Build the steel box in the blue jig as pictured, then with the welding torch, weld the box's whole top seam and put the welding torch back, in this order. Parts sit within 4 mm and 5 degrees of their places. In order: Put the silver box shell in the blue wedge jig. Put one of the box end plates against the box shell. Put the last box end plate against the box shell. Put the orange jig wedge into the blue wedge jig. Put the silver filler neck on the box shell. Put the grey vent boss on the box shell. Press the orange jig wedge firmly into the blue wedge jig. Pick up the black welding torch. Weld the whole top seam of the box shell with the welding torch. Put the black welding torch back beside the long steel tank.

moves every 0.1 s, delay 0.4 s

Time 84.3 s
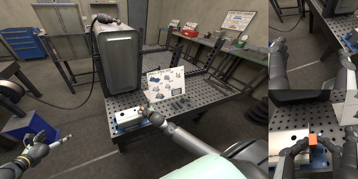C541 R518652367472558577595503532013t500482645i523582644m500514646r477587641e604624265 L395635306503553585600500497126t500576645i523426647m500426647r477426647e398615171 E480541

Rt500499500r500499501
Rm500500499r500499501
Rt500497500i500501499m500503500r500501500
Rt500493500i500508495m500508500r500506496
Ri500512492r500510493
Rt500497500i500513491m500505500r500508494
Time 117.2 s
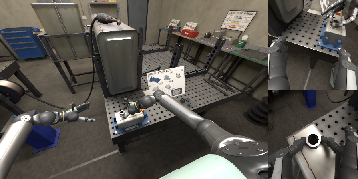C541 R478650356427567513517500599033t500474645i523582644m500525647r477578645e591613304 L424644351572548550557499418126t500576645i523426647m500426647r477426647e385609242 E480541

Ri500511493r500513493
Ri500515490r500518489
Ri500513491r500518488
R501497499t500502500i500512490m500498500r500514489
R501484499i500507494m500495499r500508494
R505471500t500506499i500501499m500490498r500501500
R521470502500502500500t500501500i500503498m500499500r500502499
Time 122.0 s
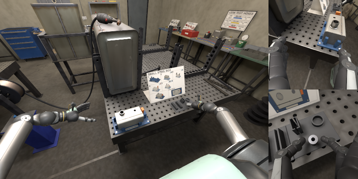C541 R631674397499568574600501500038t500471645i523603629m500527647r477601631e615613270 L423644351572548550557499418126t500576645i523426647m500426647r477426647e385609242 E480541

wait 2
R500499499t500503500m500497500r500502498
R500499499501500500500t500505500m500495500
Rm500495500
Rt500504500m500495500
Rt500504500m500495500
Rt500504500m500495500
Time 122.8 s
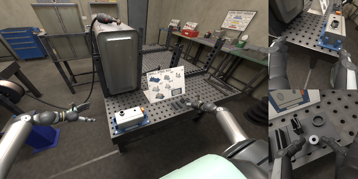C541 R631673397499568574600501500037t500472645i523603629m500526647r477601631e615613270 L424644351572548550557499418126t500576645i523426647m500426647r477426647e385609242 E480541

Rt500504500m500495500
Rt500504500m500501500
Rt500504501m500501500
Rt500504500
Rt500502499i500499501m500493498r500502498
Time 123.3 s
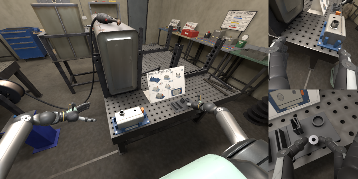C541 R631673397499567574600501500024t500478645i523603629m500519647r477600631e615613270 L424644351572548550557499418126t500576645i523426647m500426647r477426647e385609242 E480541

Rt500505498i500497503m500487496r500499500
Rt500508497i500493506m500483494r500496503
Rt500508497i500492506r500494505
R500491498t500509496i500493506r500495504
R499478498i500494505r500497502
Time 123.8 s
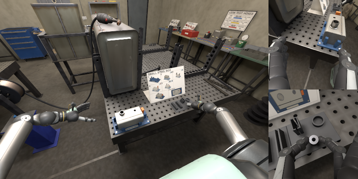C541 R631673397499567574600501500019t500482645i523603629m500518647r477600632e615613270 L424644351572548550557499418126t500576645i523426647m500426647r477426647e385609242 E480541

R490470495501496497500i500493504r500497502
R474470489503488493500t500509497i500495503
R461475483504482491500r500497502
R456481481504479491500e509494479
R453484480504477491500e510491483
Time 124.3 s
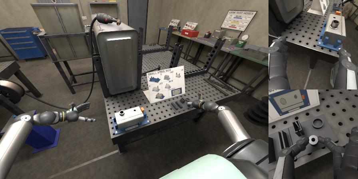C541 R631668397499567574600501500017t500482644i523593637m500517646r477591639e616613269 L423644351572548550557499418126t500576645i523426647m500426647r477426647e385609242 E480541

R453485479503476492500e510490488
R453484479501477494500e510489493
R454483481500478496500e510487501
R454483482498478497500
R454484483497480499500
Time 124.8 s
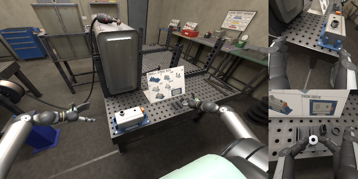C541 R609657388483563576592483535017t500482644i523584643m500517646r477587641e621610259 L423644351572548550557499418126t500576645i523426647m500426647r477426647e385609242 E480541

R452483486496481501500
R452484488495483503500
R451485490494484503500
R450486491493486504500e502487533
R449487493494488504500e499489533
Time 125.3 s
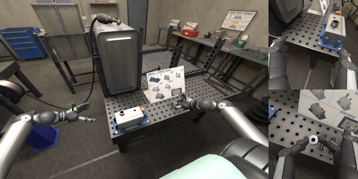C541 R583648378460566563571479568017t500482644i523584643m500517646r477587641e626603258 L424644351572548550557499418126t500576645i523426647m500426647r477426647e385609242 E480541

R448489493494490504500
R448491494495492503500
R449493494496493503500
R448495493497493503500
R448497493497494503500
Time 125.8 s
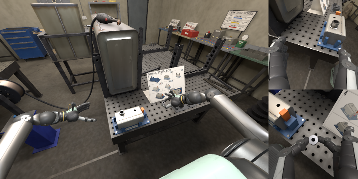C541 R555642373441569542551491585017t500482644i523584643m500517646r477587641e627597273 L424644351572548550557499418126t500576645i523426647m500426647r477426647e385609242 E480541

R448498493498495502500
R447499491499496502500
R448502490500496502500
R451508490501496501500
R463514493501497501500
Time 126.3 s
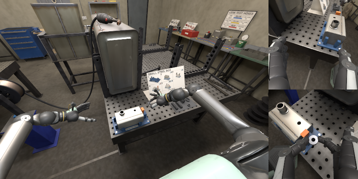C541 R527639370433569529540500592017t500482644i523584643m500517646r477587641e618601288 L424644351572548550557499418126t500576645i523426647m500426647r477426647e385609242 E480541

R482519496
R495517498
R501508498
hold
hold
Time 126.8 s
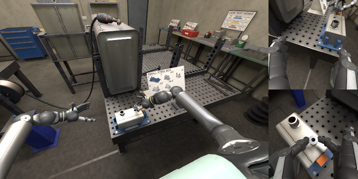C541 R503644366430567525534500594017t500482644i523584643m500517646r477587641e604610296 L424644351572548550557499418126t500576645i523426647m500426647r477426647e385609242 E480541

hold
hold
hold
R501500499
hold
R501499499
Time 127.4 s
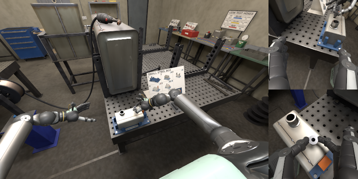C541 R502647366430567525534500594017t500482644i523584643m500517646r477587641e603612294 L424644351572548550557499418126t500576645i523426647m500426647r477426647e385609242 E480541

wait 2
R500501499
R500502499
R500504499
R500504499
R500505499
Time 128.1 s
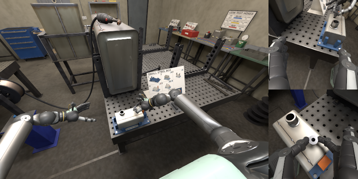C541 R502648366430567525534500594017t500482644i523584643m500517646r477587641e603612294 L424644351572548550557499418126t500576645i523426647m500426647r477426647e385609242 E480541

R500504499
R500503499
hold
R500500499
hold
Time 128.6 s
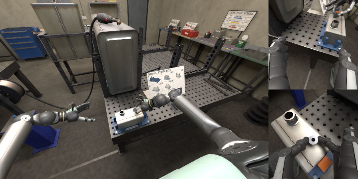C541 R502650366430567525534500594017t500482644i523584643m500517646r477587641e603613293 L424644351572548550557499418126t500576645i523426647m500426647r477426647e385609242 E480541

hold
R501499499
Rt500506498i500504498m500488496
Rt500502499i500501499m500496499
R500498499t500499500i500499500m500501500
hold
R500498499t500499500i500500501m500501500
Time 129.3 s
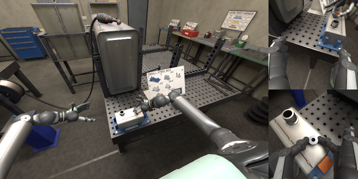C541 R502651366430567525534500594017t500482644i523584643m500517646r477587641e603614293 L424644351572548550557499418126t500576645i523426647m500426647r477426647e385609242 E480541

Rt500499500i500502499
Rt500497500i500504498m500503500r500503498
Rt500494500i500508495m500506499r500507495
Ri500512492r500510492
Ri500512491m500503500r500510492
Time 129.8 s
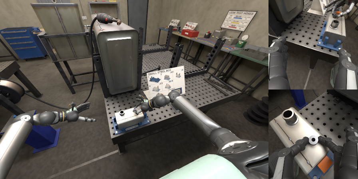C541 R502651366430567525534500594021t500480645i523584643m500519647r477587641e603614293 L424644351572548550557499418126t500576645i523426647m500426647r477426647e385609242 E480541

Rr500508493
R500497499t500498500i500506495m500501500r500506495 L502500499
R500486499500502500500i500504496 L510505502
R500476498501504500500 L520512507
R501479496503509501500i500502498r500501499 L529518511
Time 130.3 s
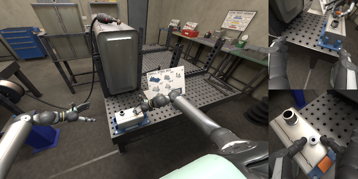C541 R502651366430567525534500594032t500475645i523597634m500524646r477597633e603614293 L424644351572548550557499418126t500576645i523426647m500426647r477426647e385609242 E480541

R500489495505515501500i500502498 L534521513
R499495494506518501500 L537522512501500500500
R498497494507519502500 L534521511
R499499495506519502500 L527517509
R501499496505520503500i500503498 L522513507
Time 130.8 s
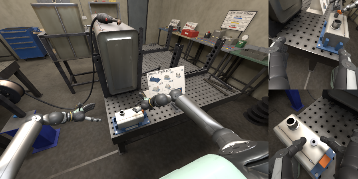C541 R503644365433566534543498590034t500473645i523599632m500525646r477602629e604613292 L433650354573548549557499418126t500576645i523426647m500426647r477426647e389612244 E480541

R506498499504520503500 L517509505
R512498501502521503500i500504496 L513507503
R520499502500522504500 L508503502
R526503502499521505500
R525513500499518505500
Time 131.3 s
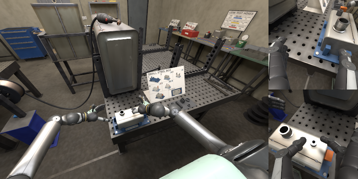C541 R503642364448559561572493569034t500473645i523599632m500525646r477602629e603621277 L448660360573547550556500417126t500576645i523426647m500426647r477426647e399617250 E480541

R521522499499514503500
R512523499499507502500
R504518499e500500497
R501510500501501500500
hold
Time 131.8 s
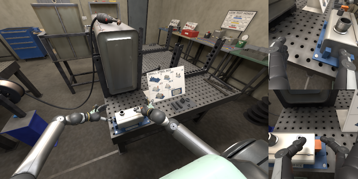C541 R515646366468557576592501538034t500473645i523602629m500525646r477602629e601627263 L451661361573547550557500418126t500576645i523426647m500426647r477426647e401617251 E480541

hold
hold
R500498499t500501500m500499500
Rt500504500m500496500
R499498499
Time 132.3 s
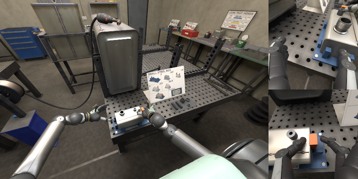C541 R517653366471557577594502534034t500473645i523602629m500525646r477602629e601627260 L451662361573547550557500418126t500576645i523426647m500426647r477426647e401617251 E480541

Rt500504500m500496500
Rt500504500m500496500
Rt500504500m500496500
Rt500504500m500496500
Rt500504500m500496500
Rt500504500m500501500
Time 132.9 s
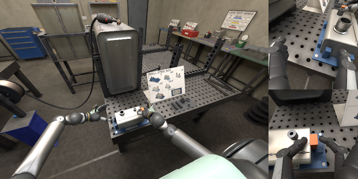C541 R517652366471557577594501534027t500477645i523602629m500521646r477602629e601627260 L451662361573547550557500418126t500576645i523426647m500426647r477426647e401617251 E480541

R500499499t500504500m500501500
Rt500504500
Rt500505498i500499501m500490497r500499501
Rt500516493i500496503m500473488r500496503
Rt500525486i500494505m500460476r500494505
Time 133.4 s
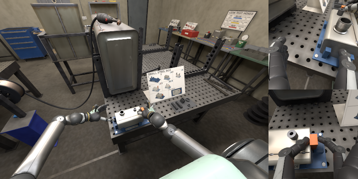C541 R517652366471557577594502534018t500482645i523602629m500518647r477602629e601627260 L451662361573547550557500418126t500576645i523426647m500426647r477426647e401617251 E480541

Rt500527484i500494505m500459473r500494505
Rt500528484i500494505m500459474r500494505
Ri500494505r500493505
Ri500493504r500493504
Ri500493504r500493504
Ri500493504r500493504
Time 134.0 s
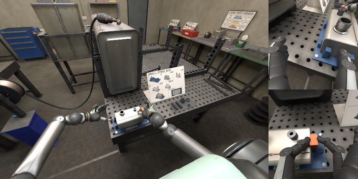C541 R517653366471557577594502534013t500485644i523597634m500516646r477596634e601627260 L451662361573547550557500418126t500576645i523426647m500426647r477426647e401617251 E480541

Ri500493504r500494503
Ri500493504r500494503
R501495499500499499500i500493503r500495503 L502499499
R501492499 L503499499499501500500
R502489500i500497502r500496502 L503499499
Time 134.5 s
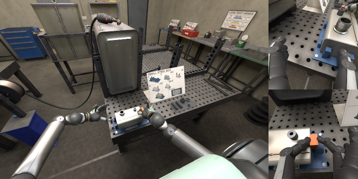C541 R517653366471557577594502534012t500485644i523586640m500516646r477586641e601627260 L451662361573547550557500418126t500576645i523426647m500426647r477426647e401617251 E480541

R502491499
R501493499
hold
hold
hold
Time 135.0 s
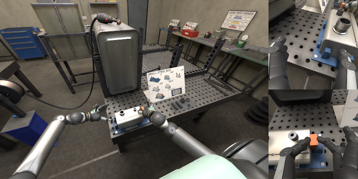C541 R518650366471557577594501535012t500485644i523579644m500516646r477579644e601627261 L452662361573548549556499417126t500576645i523426647m500426647r477426647e401617252 E480541

R500500499 L502499500
R499501499501501499500 L504499501501500500500
R499501499500502498500 L505499501
R500499499500501499500 L505499501
L505499501500499500500
R501499498 L505498500
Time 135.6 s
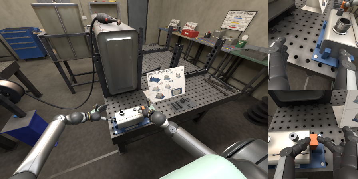C541 R518649366471557577594501535012t500485644i523578645m500516646r477578644e601627261 L452662361573548549556499417126t500576645i523426647m500426647r477426647e402617252 E480541

hold
Lt500498501
L502498499
L492498496
L480496492501498499500
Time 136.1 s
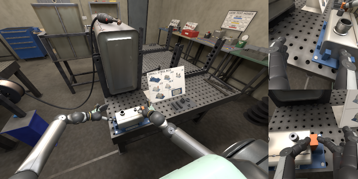C541 R518650366473558577594500533012t500485644i523578645m500516646r477578644e601627261 L454662362573548549556500417126t500577644i523426647m500426647r477426647e402617253 E480541

L471489488
L467481486t500501500
L466477486
L468477487
L468476487
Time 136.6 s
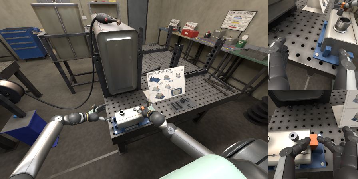C541 R517650366473557577594500533012t500485644i523578645m500516646r477578644e600627261 L448661360573547550557500418126t500575645i523426647m500426647r477426647e400617251 E480541

L468476487e479485492
L475481489
L482486493
L493493496
hold
